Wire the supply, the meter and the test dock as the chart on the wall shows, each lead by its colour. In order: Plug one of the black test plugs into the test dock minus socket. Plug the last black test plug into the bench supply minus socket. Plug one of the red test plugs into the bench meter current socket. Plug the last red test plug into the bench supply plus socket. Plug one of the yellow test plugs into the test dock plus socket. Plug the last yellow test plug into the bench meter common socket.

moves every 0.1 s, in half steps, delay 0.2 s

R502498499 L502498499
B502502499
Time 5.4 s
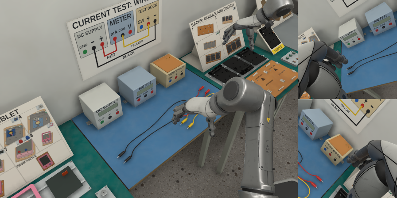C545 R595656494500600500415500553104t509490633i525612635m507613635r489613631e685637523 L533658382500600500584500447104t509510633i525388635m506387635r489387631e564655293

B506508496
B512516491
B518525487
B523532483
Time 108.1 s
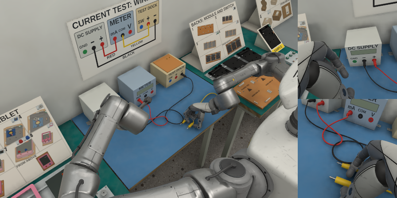C545 R544735443474593473427500569007t517534622i519568623m507547580r489544571e643685494 L471685406518593533588500453011t517468623i518430624m507453580r489457571e461627294

Rt501504500i500497501
Rt501504500i500497501
Rt500505498i500497498m500500499r500500499
Rt501515494i502486492m500500497r500500497
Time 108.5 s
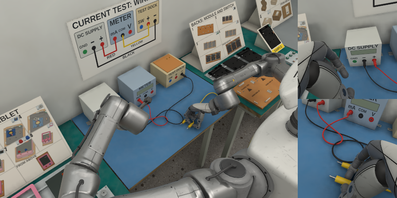C545 R544735443474593473427500569001t518538622i519562623m507547580r489544571e643685494 L471686406518593533588500453011t517468623i518430624m507453580r489457571e461627294

Rt503525488i505477485m500500496
Rt503527487i505476484r500500497
R502496499t503527488m500500497r500500497
R502492499500502500500t503527488m500500497r500500497
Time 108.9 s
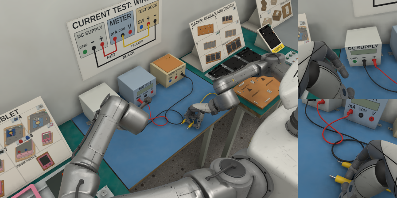C545 R544736443475593473427500569000t518540621i519561622m507547577r489544569e643685494 L471686406518593533588500453011t517468623i518430624m507453580r489457571e461627294

R502482499500506500500t502524489i504478487m500500497r500500497
R502474499500512500500t502519492i503482490m500500497r500501497
R504466505497520499500t501513495i502487494m500500497r500501497
R503462512497526499500t501512495i502488494m500500497r500501497
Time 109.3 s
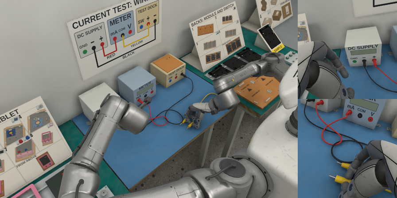C545 R544734443474593473429500570000t518541622i520561622m507547574r489544566e642685494 L471686406518593533588500453011t517468623i518430624m507453580r489457571e461627294

R504460524499532498500t501515493i502485491m500500497r500501497
R503458536499536498500t502518492i503482489m500500497
R502458545497538499500t502521490i502480487m500501498r500501498
R504460553497538497500t503524488i501478485m500501498r500501499
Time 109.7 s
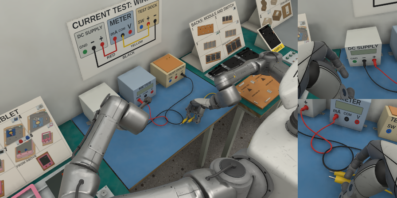C545 R544727446470593477442502582000t518540622i521561623m507547570r489545562e639683495 L471686406518593533588500453011t517468623i518430624m507453580r489457571e461627294

R505468561497538497500t503526487i504476484
R503476566497538499500t503526487
R505490570499538498500t503526487
R504498573499538498500t503526487
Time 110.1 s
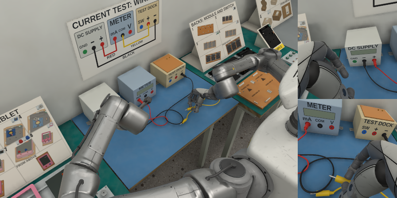C545 R544719459466593484470505595000t518541622i520561622m507548567r489546560e637679496 L471686406518593533588500453011t517468623i518430624m507453580r489457571e461627294

R504504575498538501500t503526487
R505504576498538501500t502524488i504478486
R505506576498538501500t502521490i504480488e501490502
R504506575498538501500t502522489i504479487e493474505
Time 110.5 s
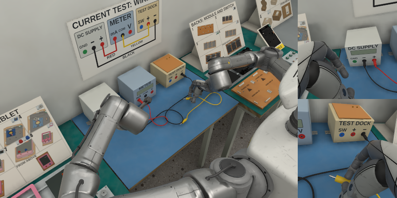C545 R544718472463592491493507600000t518541622i520561622m507548567r489546560e638678496 L471686406518593533588500453011t517468623i518430624m507453580r489457571e461627294

R504506575498538501500t503525488i505477485e492470506
R503504575498538501500t503526487i506476484e487470506
R502504574498538501500t503526487e485478505
R501506567498538501500t503526487e477482503
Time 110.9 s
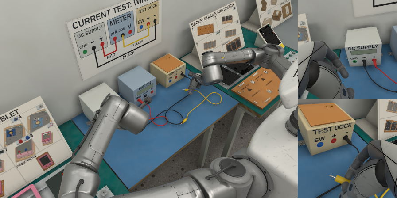C545 R544720489461592499521509597000t518541622i519561622m507548567r489546560e638674497 L471686406518593533588500453011t517468623i518430624m507453580r489457571e461627294

R498510555498538501500t503526487e469482503
R492512545498538501500t503526487e460480503
R486512532498538501500t503526487e450484500
R484514524498536501500t503526487e446490497
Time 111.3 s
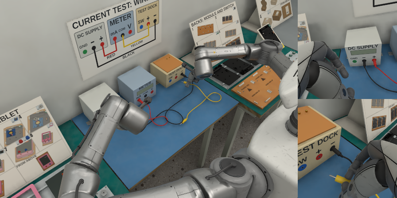C545 R544722504462592508547512588000t518541622i519561622m507548567r489546560e634669498 L471686406518593533588500453011t517468623i518430624m507453580r489457571e461627294

R484514518501532502500t502526487e448488497
R487512515501528502500t502526487e450484496
R489508509498522501500t502526487e463488496
R494504507498514501500t502526487e479490498
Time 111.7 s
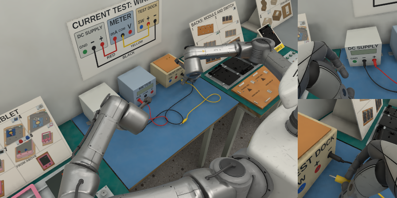C545 R541725510464592516568513573000t518541622i519561622m507548567r489546560e624666498 L471686406518593533588500453011t517468623i518430624m507453580r489457571e461627294

Rt502523488i505478486
Rt501519492i504482490r500501500
Rt500513495i502487494m500501499r500501499
Rt500511496i502489495
